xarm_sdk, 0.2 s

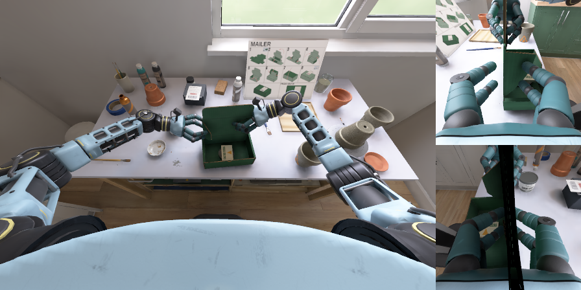R 510 -71 908, -5 87 -50, 100 6 0, 2, tips 19 -10 127, 19 8 128, -19 10 129, -19 -13 129. L 489 67 897, 7 -95 -31, -100 -8 0, 40, tips 19 29 131, 19 -27 131, -19 -27 131, -19 27 131. Base. Head 1 60. Camera 121 1 1395, 50 1 -86, 1 -100 0
right.set_servo_cartesian([509.9, -70.5, 908.5, 179.8, -60.2, 93.4])
right.set_gripper_position(19)
right.move_thumb(18.7, -10.3, 127.5)
right.move_index(18.6, 8.4, 128.0)
right.move_middle(-18.6, 10.5, 129.0)
right.move_ring(-18.6, -12.5, 129.4)
left.set_servo_cartesian([489.0, 67.3, 896.9, 179.5, -72.1, -85.0])
left.set_gripper_position(302)
left.move_thumb(18.7, 29.1, 131.3)
left.move_index(18.6, -26.8, 130.8)
left.move_middle(-18.6, -27.0, 131.3)
left.move_ring(-18.6, 26.5, 131.0)
base.move(0.0, 0.0, 0.0)
head.move(0.7, 59.6)

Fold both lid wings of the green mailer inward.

right.set_servo_cartesian([510.2, -70.2, 908.8, 180.1, -60.2, 93.1])
right.set_gripper_position(4)
right.move_thumb(18.7, -9.3, 127.5)
right.move_index(18.6, 0.4, 124.0)
right.move_middle(-18.6, -0.5, 124.0)
right.move_ring(-18.6, 0.5, 123.4)
left.set_servo_cartesian([488.9, 66.8, 896.7, 179.4, -72.1, -84.8])
left.set_gripper_position(336)
left.move_thumb(18.7, 31.3, 131.5)
left.move_index(18.6, -29.1, 131.0)
left.move_middle(-18.6, -29.0, 131.4)
left.move_ring(-18.6, 29.0, 131.4)
base.move(0.0, 0.1, 0.0)
